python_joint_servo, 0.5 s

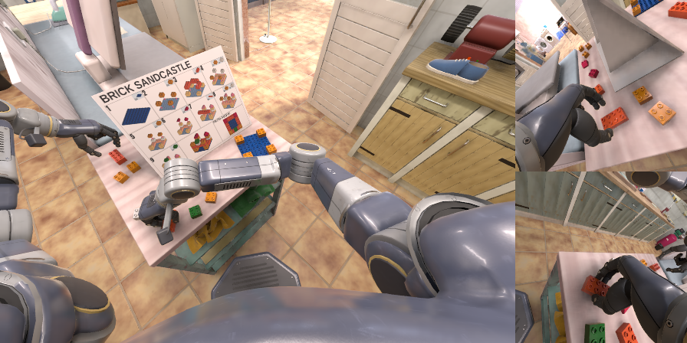R joints -11 62 -77 91 53 -66 13, 298 225 878, -1 0 -100, 12 99 0, 25, tips 15 27 124, 24 67 125, 6 67 125, -10 41 61, -21 40 55. L joints 52 75 -54 37 86 -85 -71, 589 450 912, 0 0 -100, -65 76 0, 48, tips 15 -15 124, 24 -78 125, 6 -78 125, -10 -40 66, -21 -39 60. Torso joints 542. Base. Camera 103 -9 1389, 53 -9 -84, -17 -99 0
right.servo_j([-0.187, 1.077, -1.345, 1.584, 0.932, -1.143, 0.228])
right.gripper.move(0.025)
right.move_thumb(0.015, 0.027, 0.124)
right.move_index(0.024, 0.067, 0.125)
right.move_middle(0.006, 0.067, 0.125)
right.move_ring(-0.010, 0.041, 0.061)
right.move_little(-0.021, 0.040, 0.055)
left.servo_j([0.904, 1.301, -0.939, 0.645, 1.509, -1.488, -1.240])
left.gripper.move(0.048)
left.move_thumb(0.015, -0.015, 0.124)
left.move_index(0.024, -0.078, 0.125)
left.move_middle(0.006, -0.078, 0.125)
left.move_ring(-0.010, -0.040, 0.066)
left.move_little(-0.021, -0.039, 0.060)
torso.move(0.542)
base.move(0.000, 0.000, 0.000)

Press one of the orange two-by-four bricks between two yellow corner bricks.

right.servo_j([0.001, 1.128, -1.280, 1.716, 0.901, -1.292, 0.397])
right.gripper.move(0.010)
right.move_thumb(0.020, 0.066, 0.106)
right.move_index(0.021, 0.045, 0.117)
right.move_middle(0.005, 0.048, 0.117)
right.move_ring(-0.010, 0.041, 0.058)
right.move_little(-0.021, 0.040, 0.053)
left.servo_j([0.904, 1.300, -0.939, 0.645, 1.509, -1.487, -1.241])
left.move_little(-0.022, -0.039, 0.059)
